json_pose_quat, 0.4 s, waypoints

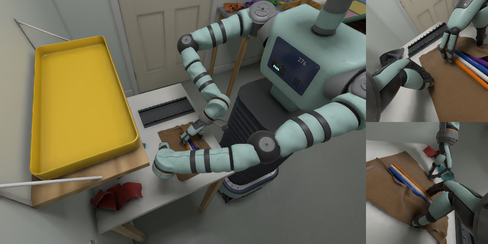R 452 -20 14, 5 0 -100, 100 0 5, 73, tips 13 -2 104, 18 83 105, 3 83 105. L 567 7 14, -26 -3 -97, -9 100 0, 0, tips 12 -37 104, 18 -44 105, 3 -39 104. Base. Camera 676 337 709, -26 -53 -80, -91 40 3
{"right": {"position": [0.452, -0.020, 0.014], "rotation": [0.019, 0.706, 0.708, 0.016], "gripper": 0.073, "thumb": [0.013, -0.002, 0.104], "index": [0.018, 0.083, 0.105], "middle": [0.003, 0.083, 0.105]}, "left": {"position": [0.567, 0.007, 0.014], "rotation": [0.129, 0.045, -0.991, 0.007], "gripper": 0.000, "thumb": [0.012, -0.037, 0.104], "index": [0.018, -0.044, 0.105], "middle": [0.003, -0.039, 0.104]}, "base": [0.000, 0.000, 0.000]}

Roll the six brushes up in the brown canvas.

{"right": {"position": [0.448, -0.020, 0.013], "rotation": [0.020, 0.705, 0.708, 0.019], "gripper": 0.064, "thumb": [0.012, 0.002, 0.105], "index": [0.018, 0.078, 0.106], "middle": [0.003, 0.080, 0.105]}, "left": {"position": [0.567, 0.008, 0.012], "rotation": [0.130, 0.045, -0.990, 0.006], "thumb": [0.013, -0.042, 0.103], "index": [0.017, -0.039, 0.104], "middle": [0.003, -0.038, 0.104]}}
